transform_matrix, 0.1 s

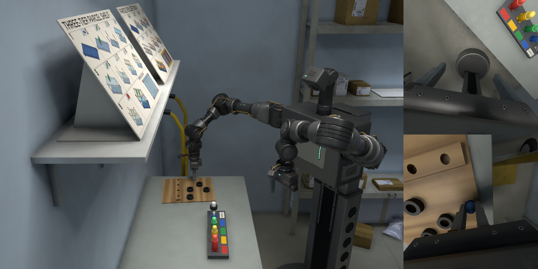R 363 -629 24, 0 0 -100, -45 -89 0, 20. L 369 117 286, 0 0 -100, 0 -100 0, 110. Base. Camera 1267 1041 1060, -46 -80 -37, -87 50 -1
right matrix: 0.894 -0.448 -0.001 0.363 -0.448 -0.894 0.002 -0.629 -0.002 -0.001 -1.000 0.024; gripper: 0.020
left matrix: 1.000 0.001 0.000 0.369 0.001 -1.000 0.000 0.117 0.000 0.000 -1.000 0.286; gripper: 0.110
base: 0.000 0.000 0.000

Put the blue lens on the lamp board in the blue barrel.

right matrix: 0.894 -0.448 -0.002 0.363 -0.448 -0.894 0.001 -0.629 -0.002 0.000 -1.000 0.036; gripper: 0.017
